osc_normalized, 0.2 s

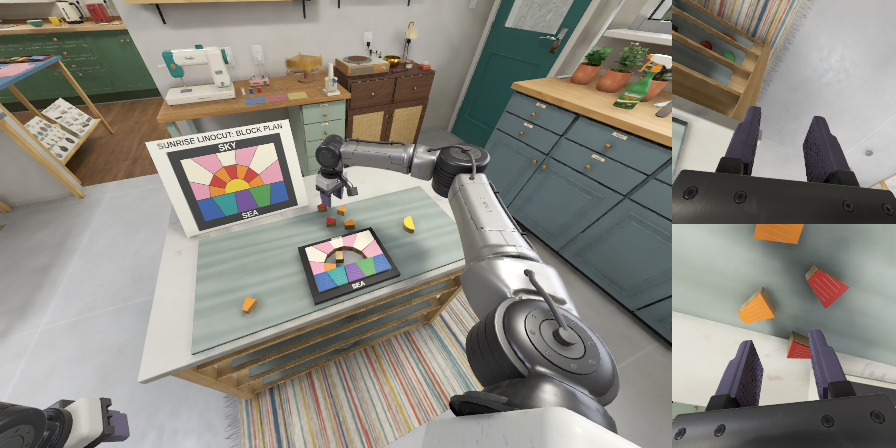R 499 -564 821, 0 -1 -100, 22 98 -1, 46. L 520 132 821, 0 0 -100, 35 94 1, 42. Base. Head -60 47. Camera 199 -69 1321, 34 -59 -74, -87 -50 0

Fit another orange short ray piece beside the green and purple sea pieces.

[-0.189, 0.072, -0.009, 0.006, -0.004, -0.209, 0.03, 0.000, 0.000, 0.000, 0.000, 0.000, 0.000, 0.10, 0.000, 0.000, 0.000, 0.000, 0.000]
